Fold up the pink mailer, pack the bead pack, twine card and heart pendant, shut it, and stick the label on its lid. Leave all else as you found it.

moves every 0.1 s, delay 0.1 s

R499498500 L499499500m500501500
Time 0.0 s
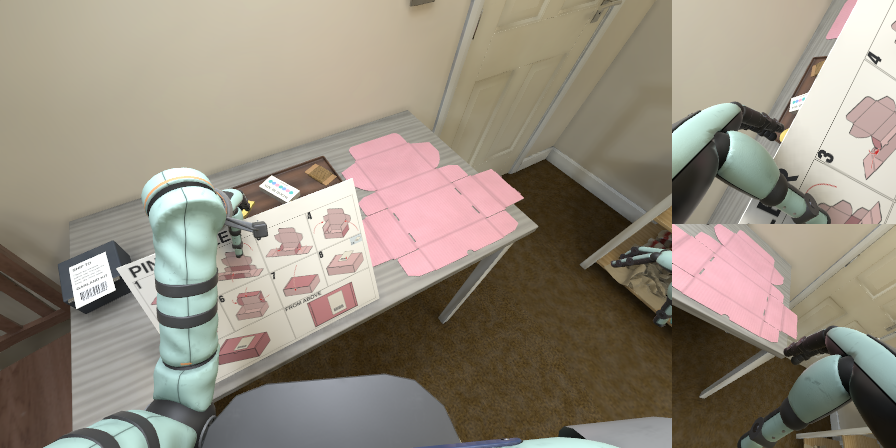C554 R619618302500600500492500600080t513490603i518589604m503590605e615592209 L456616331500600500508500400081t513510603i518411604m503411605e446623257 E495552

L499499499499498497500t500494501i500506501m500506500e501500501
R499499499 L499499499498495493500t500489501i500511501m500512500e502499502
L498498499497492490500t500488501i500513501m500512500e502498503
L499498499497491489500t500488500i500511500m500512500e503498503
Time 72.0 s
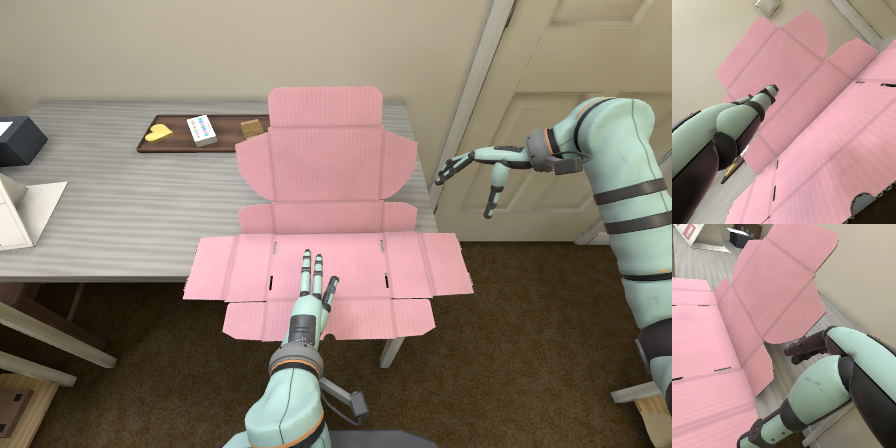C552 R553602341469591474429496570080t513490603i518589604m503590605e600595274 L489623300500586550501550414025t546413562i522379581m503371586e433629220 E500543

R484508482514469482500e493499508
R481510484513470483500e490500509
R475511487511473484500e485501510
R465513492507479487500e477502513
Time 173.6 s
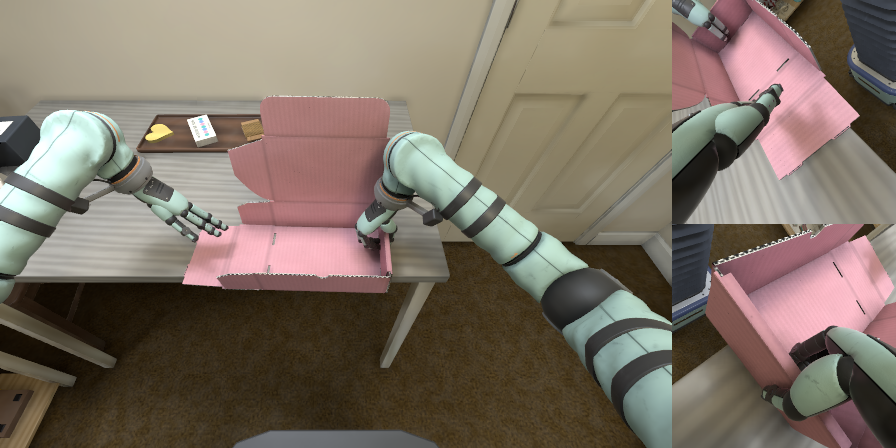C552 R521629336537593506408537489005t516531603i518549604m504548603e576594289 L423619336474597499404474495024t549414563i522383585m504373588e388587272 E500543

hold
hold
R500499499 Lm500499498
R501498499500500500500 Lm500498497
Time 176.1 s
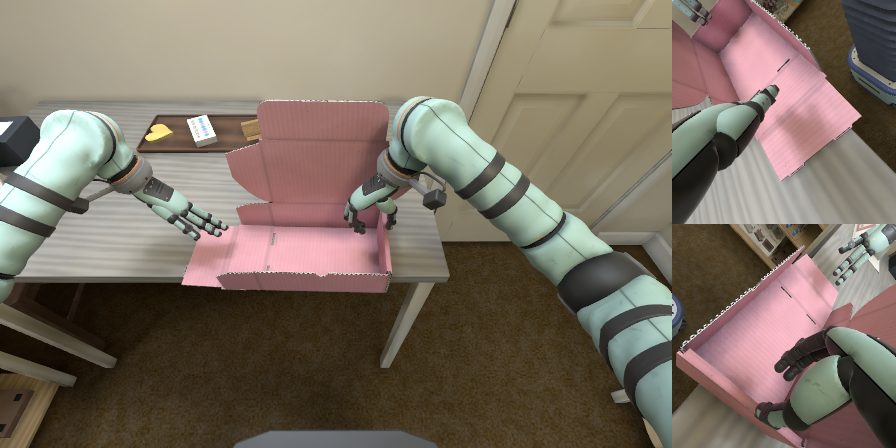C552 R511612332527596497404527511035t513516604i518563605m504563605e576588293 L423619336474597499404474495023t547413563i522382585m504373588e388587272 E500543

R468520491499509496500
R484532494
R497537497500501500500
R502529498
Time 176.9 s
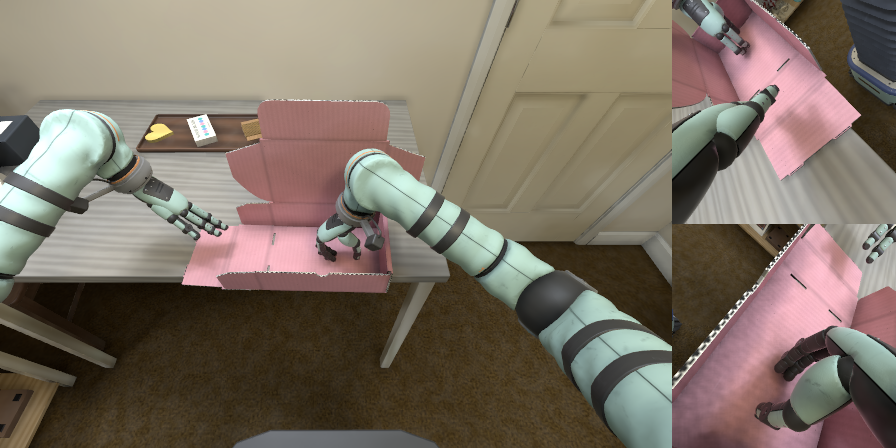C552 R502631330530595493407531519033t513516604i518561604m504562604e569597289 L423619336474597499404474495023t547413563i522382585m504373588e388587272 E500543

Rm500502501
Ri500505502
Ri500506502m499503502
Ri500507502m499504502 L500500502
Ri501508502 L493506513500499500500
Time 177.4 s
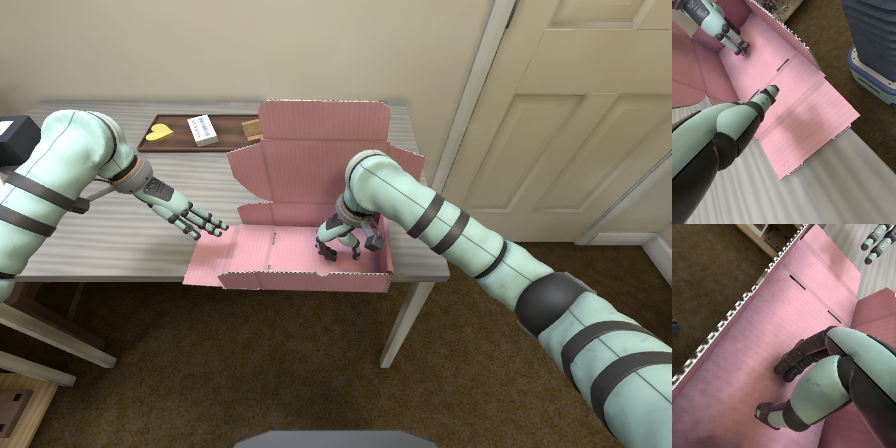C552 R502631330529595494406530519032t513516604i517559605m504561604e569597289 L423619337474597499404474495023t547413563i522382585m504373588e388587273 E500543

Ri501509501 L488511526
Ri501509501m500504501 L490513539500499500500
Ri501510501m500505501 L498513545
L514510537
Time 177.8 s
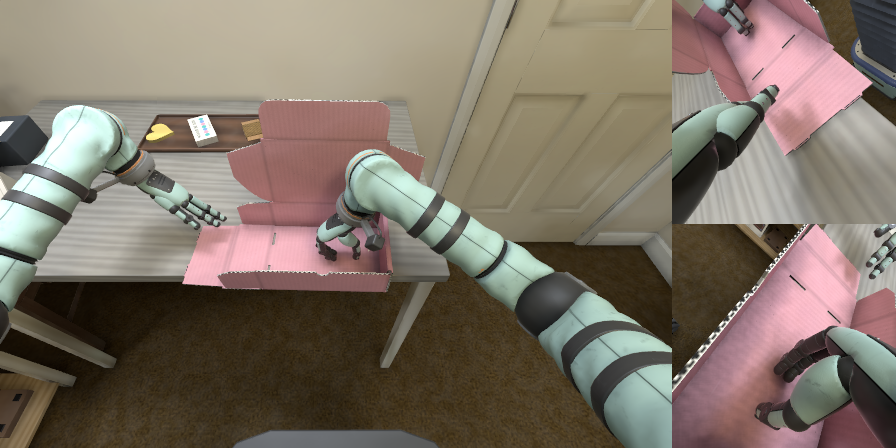C552 R502631330529595494406530519032t513516604i517560605m503562605e569597290 L419624348475597498403475494023t547413563i522382585m504373588e395586280 E500543

Ri501511502m499505502 L526506523
Ri501512501m499506502 L526503502
R503506498500500498500i501512501 L521501484
Ri501513501 L512500473
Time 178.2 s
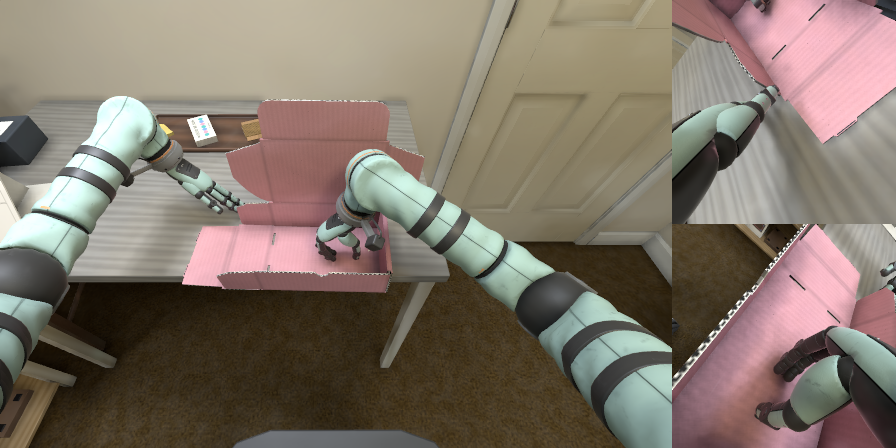C552 R502631330529596494406529519033t513516604i518560605m504562605e568597289 L427628357474597498404474494023t547413563i522382585m504373588e406585288 E500543

R502506499 L506499469
Ri501513501 L509499469500499500500i500497496
Ri501514501 L514500470499498499500i501497496e489512481
Rm500506502 L519500474499496499500i502497495e495511485
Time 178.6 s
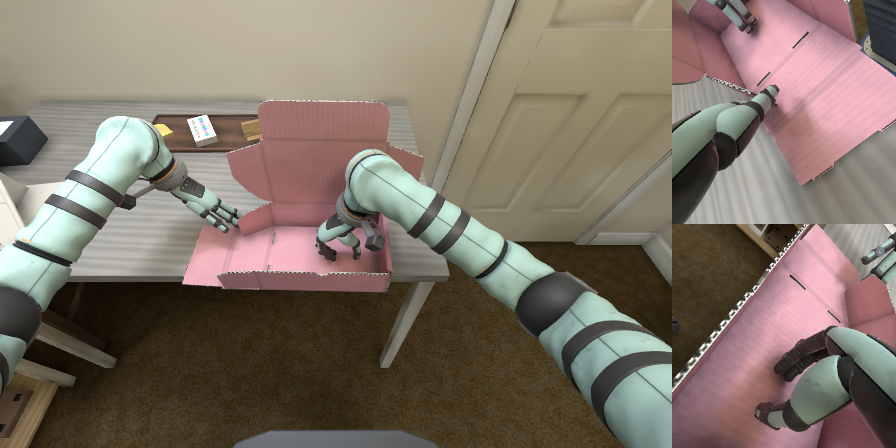C552 R502631330529595494406530519033t513516604i518561605m503563605e569597289 L432628344474596499404474492023t547413563i521382585m504373588e397592277 E500543

Ri501515501 L524499479499494500500i502497495e498509491
L527499483499492500500i503496494e502508496
Ri501516501 L529499488499490499500i502497494
L529499496500490499500i501499498m501498497
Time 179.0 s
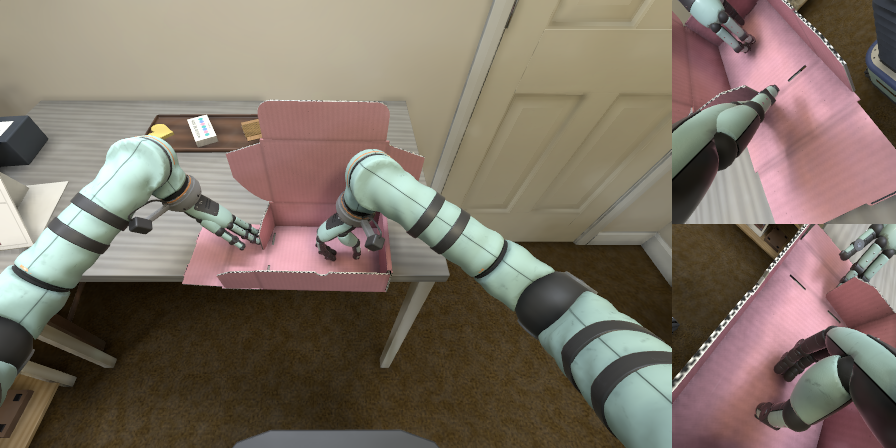C552 R502631330529595494406530519034t513516604i518561605m504563605e569597290 L443628335474597496405474482023t547413563i523381583m503374589e397596274 E500543

Rm499506502 L528499501500491500500i500500499
Ri501517500 L523499506500493500500i499499498m501497496
L517499509500495499500i499500499m500496495
Ri501518500 L509499506m500496494
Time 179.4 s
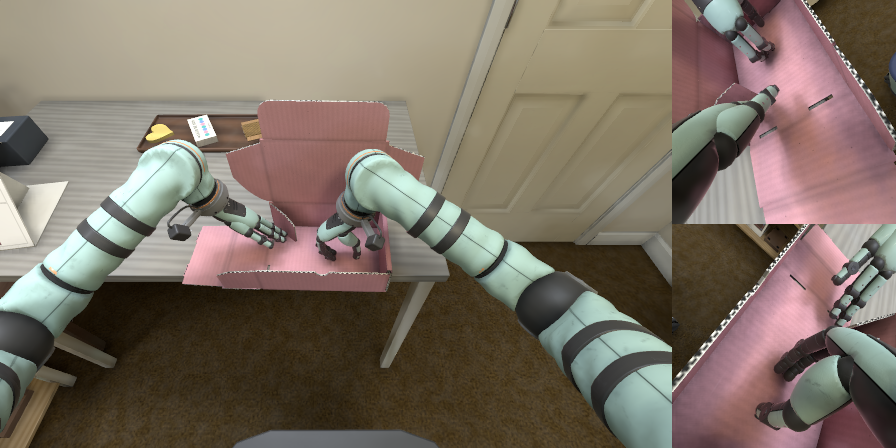C552 R502631330529595494406530519034t513516604i518561605m503563605e569597290 L453628335475596492408474471022t547413563i523382585m504375590e401597277 E500543

Lm499495493
L500498500i501497496m499495493
Ri501518500 L497498498500501500500m499496493
L486499494500504500500m499496493
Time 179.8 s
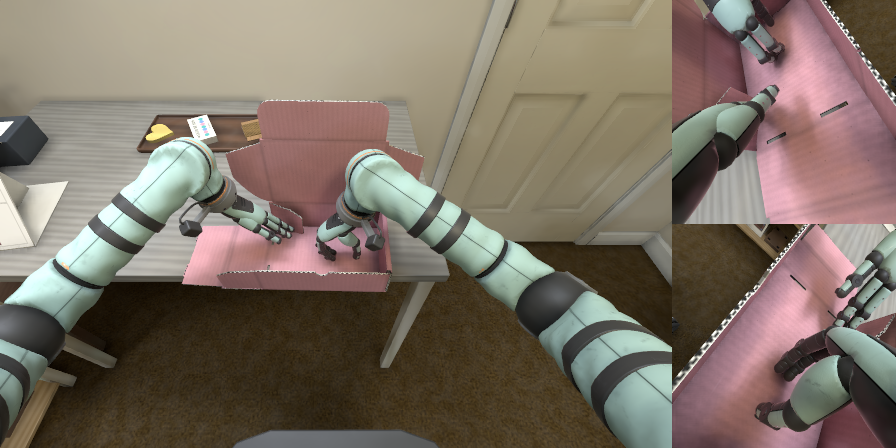C552 R502631330529595494406530519034t513516604i518562605m503563605e569597290 L455628337476597492408475469022t547413563i522383586m504373588e403597279 E500543

L472499491500508500500i500497496m499496493
Ri501519500 L461498495500512500500m498497494e483496488
L455497500500515500500m499496492e484493491
L451495496500517501500m500498497e480489490
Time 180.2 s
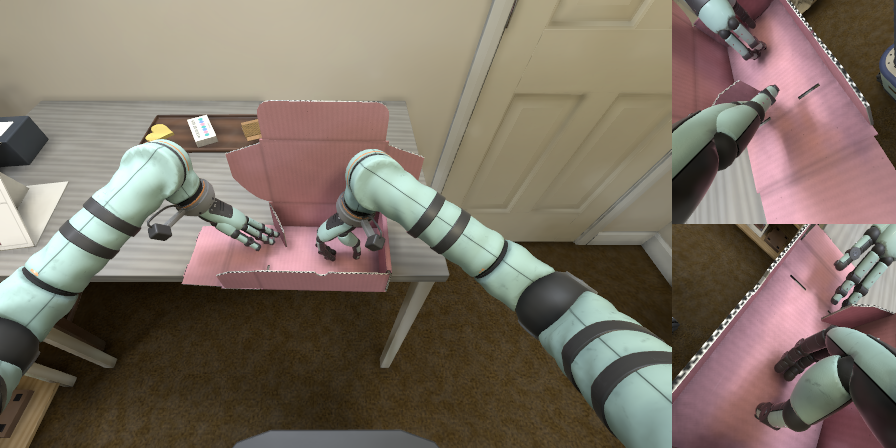C552 R502631331529595494406530519035t513516604i518562605m503564605e569597290 L444628334475597495405475480024t547413563i522382585m503370585e396596274 E500543

L450493487499519501500m501499499e476488485
Rm500505502 L455492474499520500500e473489478
Ri501519500 L464495463499519500500e472491470
Ri501520500 L482502455499512501500e477498464
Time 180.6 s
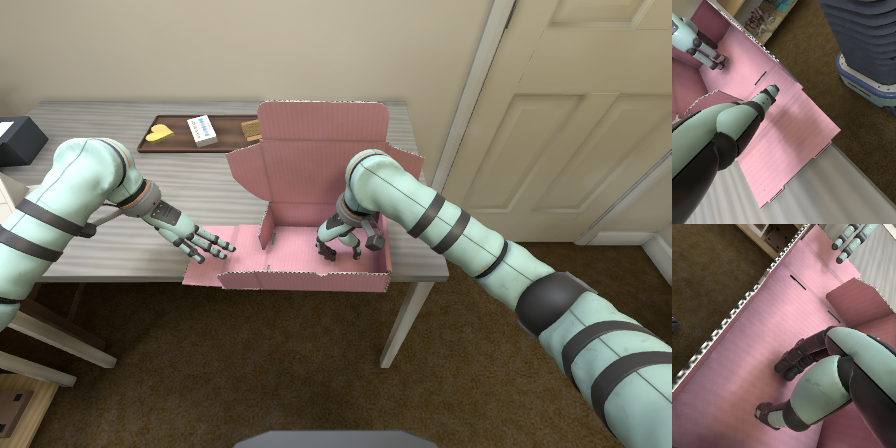C552 R502631330529595494406530519035t513515604i518562605m503564605e569597290 L423625328475597503403475508025t547413563i522382585m504370584e386591266 E500543

L502507455499505501500
L522507473
L532505495
Ri501520499 L524502515
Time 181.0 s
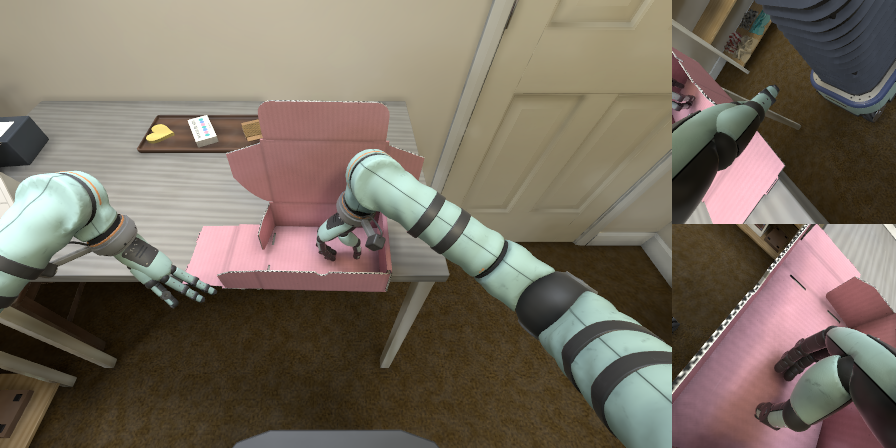C552 R502631331529595494406530519035t513515604i518563605m503564606e569597290 L425628312475597506405474519025t547413563i522382585m504369583e381593257 E500543

Rm500504501 L511500528e517504525
L508500532500501499500
L511499531500503500500m499501501
L516499528501506500500
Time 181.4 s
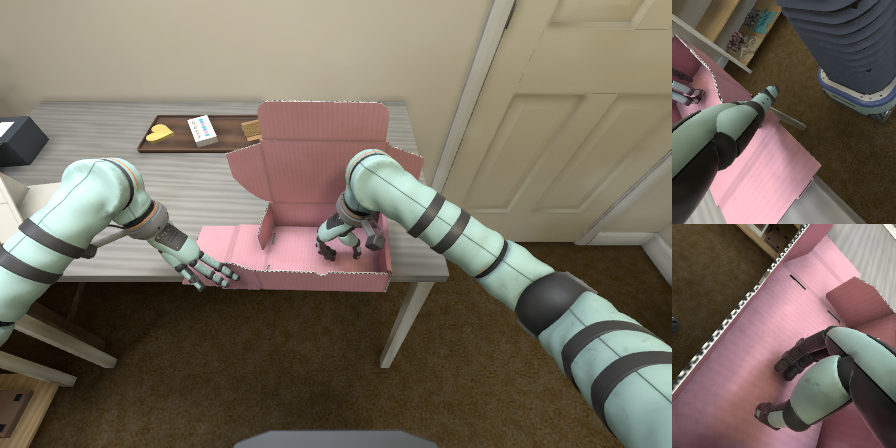C552 R502631331529595494406530519035t513515604i518563605m504564605e569597290 L431628324475597505405475520025t547413563i522382585m506369583e389593269 E500543

L521499525501509500500
L525498522501511500500m497501500
L528498518501512500500m497501500
L530499512501513500500m497501500
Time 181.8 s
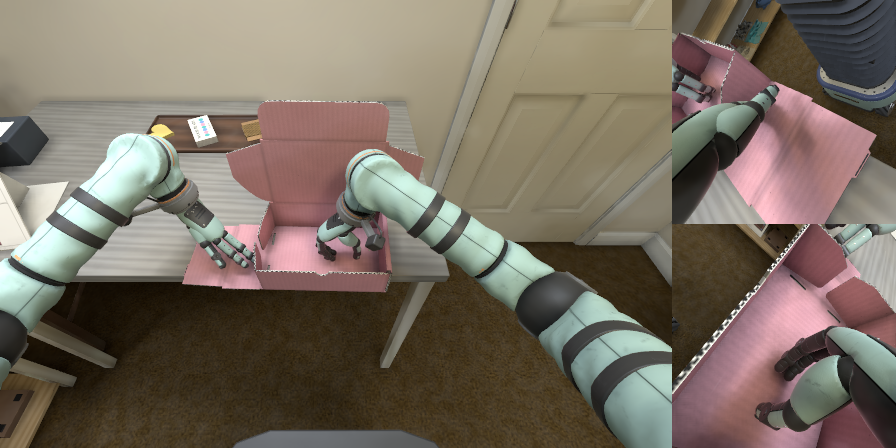C552 R502631331529595494406530519035t513515604i518563605m504564605e569597290 L439628334476597508409475532024t547413563i522382585m505371586e397592278 E500543

L531499506501514500500e525502516
L528498498500512500500e520503510
L523499492500509500500m499498499
Rm499503501 L519499489501507500500m500498499
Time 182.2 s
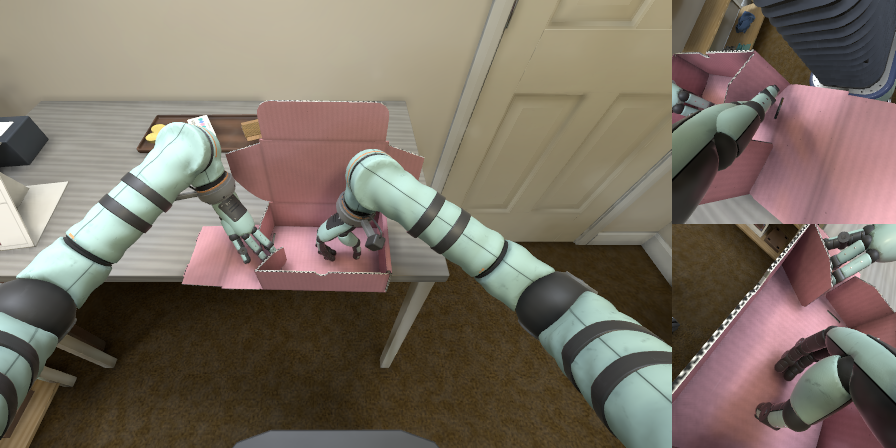C552 R502631330529595494406530519035t513515604i518563605m504564605e568597290 L452628336478597513417474550023t547413563i522382585m502373587e406592285 E500543

L514499488500504500500
Ri500520500 L507500493m501500500
L502500498500501499500i501497496
Li501496495m501500500
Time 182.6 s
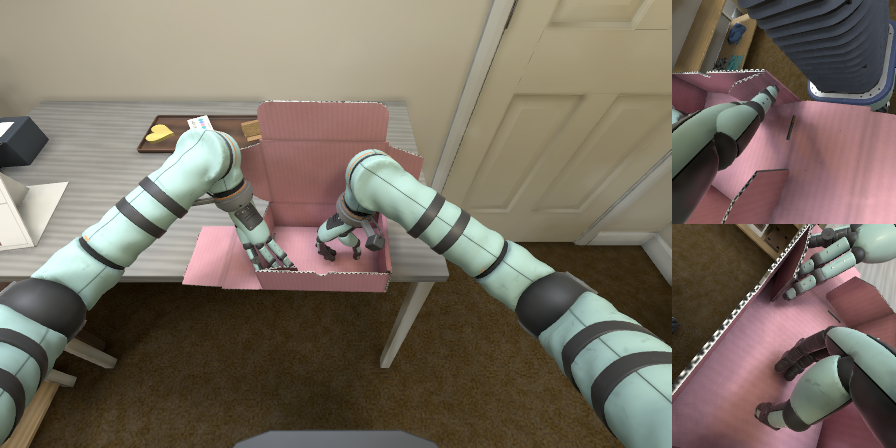C552 R502631331529595494406530519035t513515604i518563605m503564605e568597290 L458628332478596515421474555023t547413563i522382585m502371586e408593285 E500543

L497499502500499500500
L488499508500496500500i501496494
Rm500502501 L477499513500492500500i501497494
L467499510499487500500i501497495
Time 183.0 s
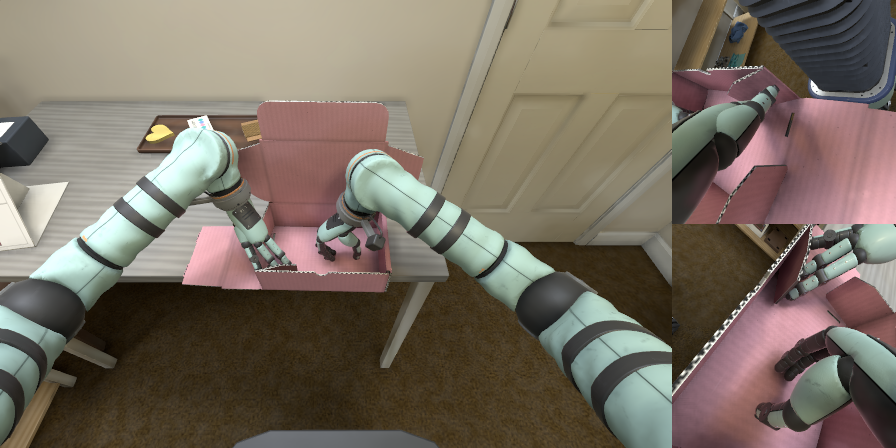C552 R502631331529596494406530519036t513515604i518563605m503564606e568597290 L456628334479597515420474553024t547413563i522381583m503371586e407593285 E500543

L461498503500483500500i501499498
L456496496500480500500i500500499e473501479
Ri501521499 L454495490500479500500
Rm500502500 L456495481500479500500i500500499
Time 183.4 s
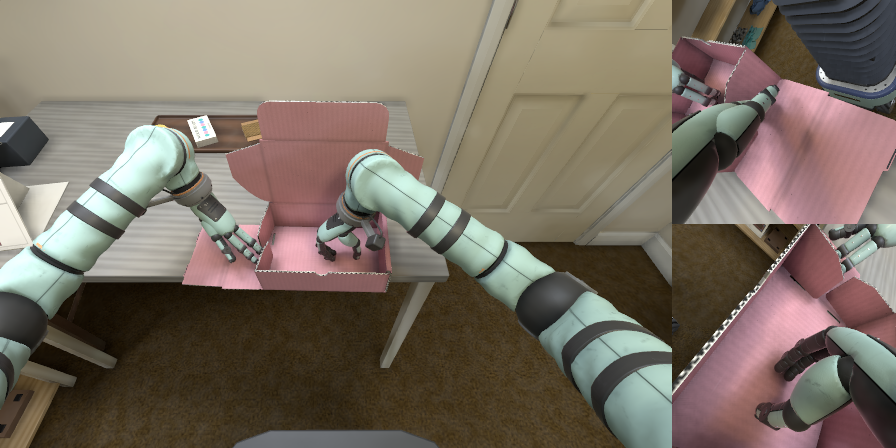C552 R502631331529596494406530519035t513515604i518563605m503564606e569597290 L437627335476597508407474528024t547413563i522381584m503372586e394592276 E500543

L459495472500479500500i500500499
L462495468500480500500i500500499
L465495468499482500500i500497496e472495458
Rm500501500 L472496473499486500500e480496466
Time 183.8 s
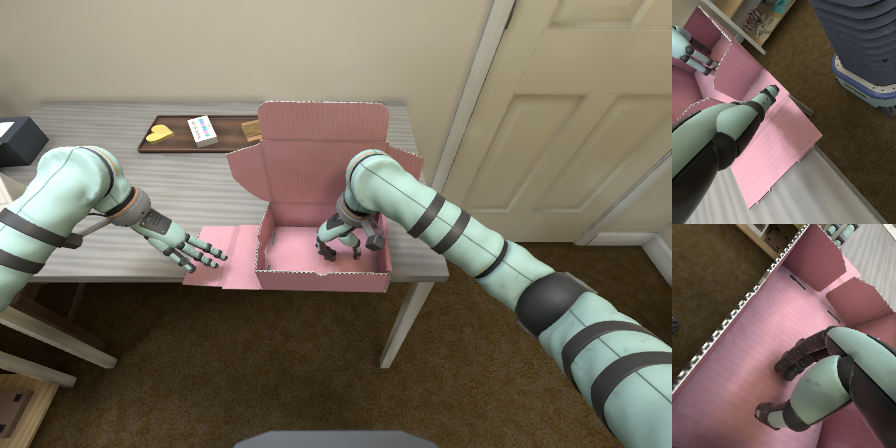C552 R502631331529595494406530519035t513515604i518563605m503564605e569597290 L421625324475597502403475501023t547413563i522384586m503372586e382591261 E500543

L481497481499490500500e487496476
Rm501500501 L491498491499495500500
hold
Ri501522499
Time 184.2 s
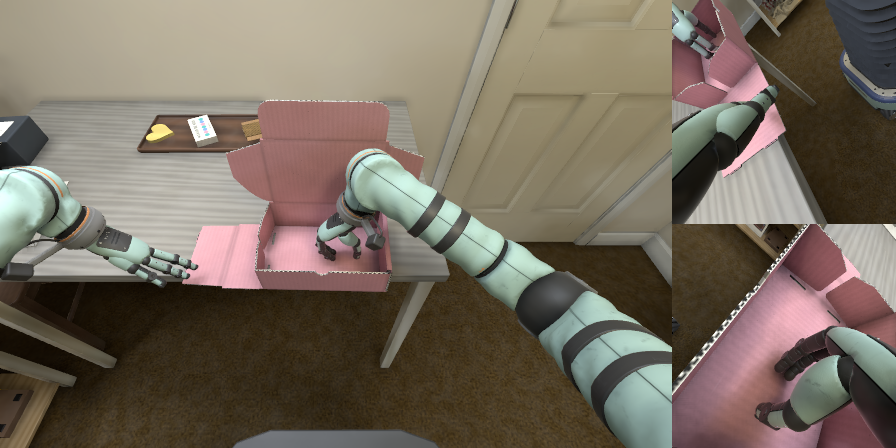C552 R502631331529595494406530519035t513515604i518563605m503564605e569597290 L412624315475597497404475485023t547413563i522382585m503372586e376589250 E500543

L501499500
hold
Ri500522499
Rm499501500 L499500500
L499500501
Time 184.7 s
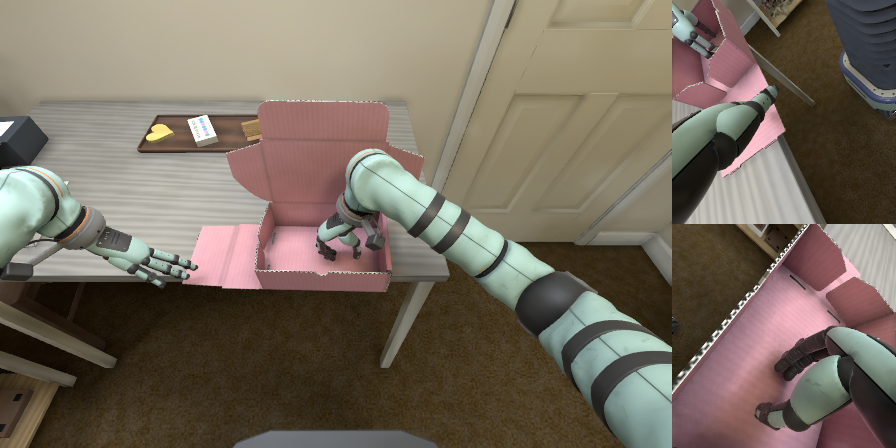C552 R502631331529595494406530519035t513515604i518563605m504563605e569597290 L412624315475597497404475486023t547413563i522382585m503372586e375589250 E500543

hold
hold
Ri501523499 L498500500
L485503498
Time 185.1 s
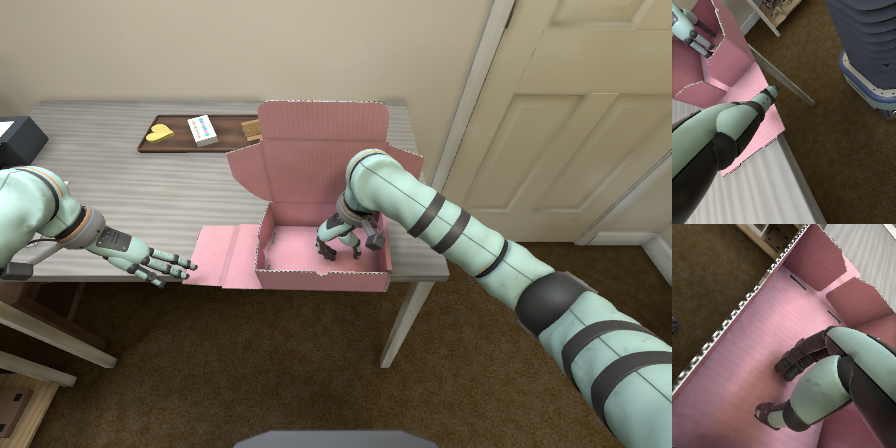C552 R502631331529595494406530519035t513515604i518563605m503564605e569597290 L411624315475597497404475486023t547413563i522382585m503372586e375589250 E500543

L471508496
L470516496
Rm500500501 L477522497
L492524499e508516495
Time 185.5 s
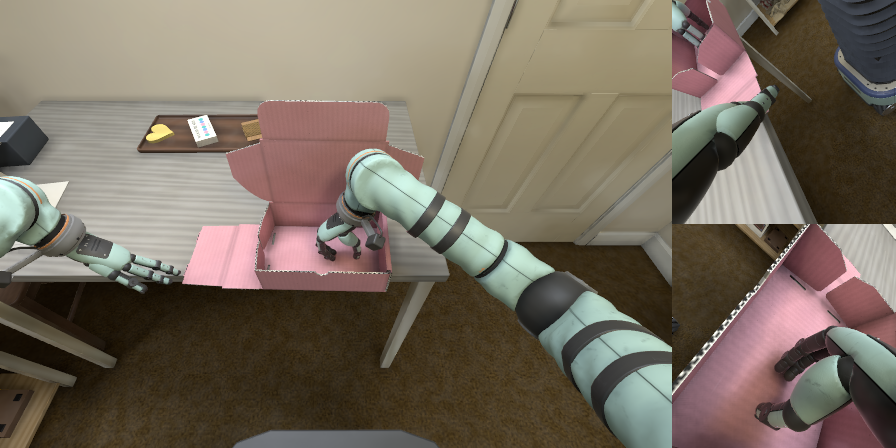C552 R502631331529595494406530519035t513515604i518563605m503564605e569597290 L402628314475597497404475486023t547413563i522382585m503372586e374589245 E500543

L507523500e511518499
L515516500e510514501
L518506500500501501500
L516488502500502501500
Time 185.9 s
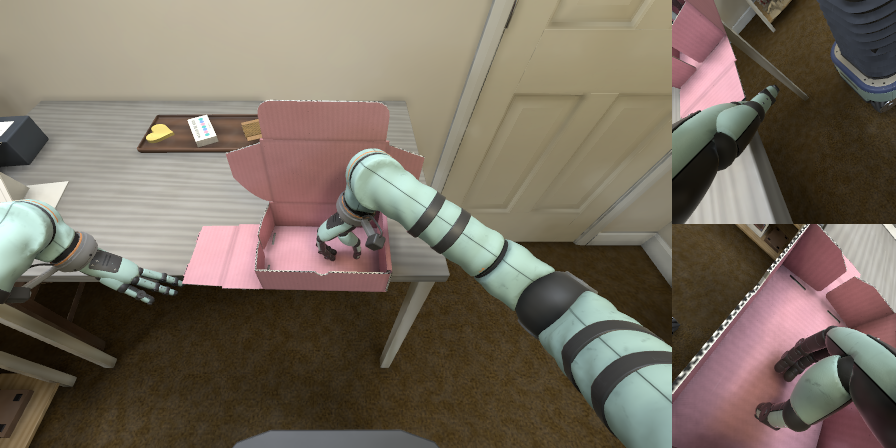C552 R502631331529595494406530519035t513515604i518563605m503563606e569597290 L402638314475597496404475486023t547413563i522382585m503372586e378596244 E500543

Rm501500500 L513471506500503500500
Ri500524499 L512465510500503500500
L513465513500503499500m501499498
Rm500501500 L516468515500503499500
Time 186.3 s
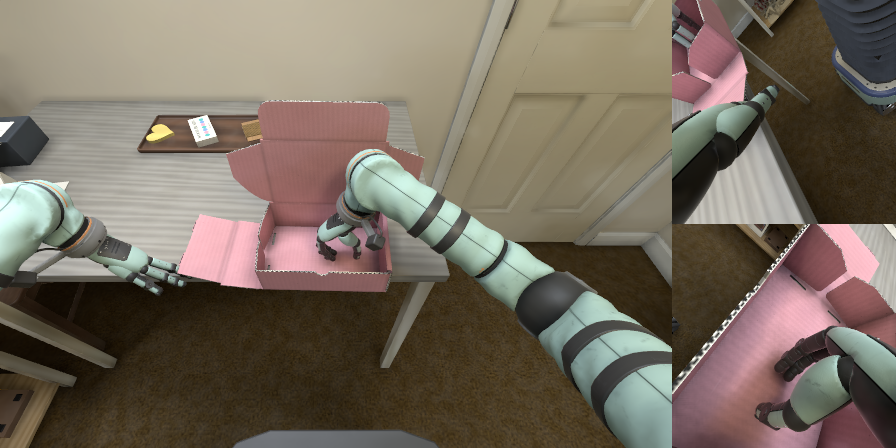C552 R502631331529595494406530519035t513515604i518563605m504563606e569597290 L409627317474596498404474490023t547413563i522382585m504372587e376589252 E500543

L519470517500503500500m500498498e505488527
Rm499500500 L521472518500504500500m499499499
L523474519500504500500m499499499
L524476519500504500500m499499499
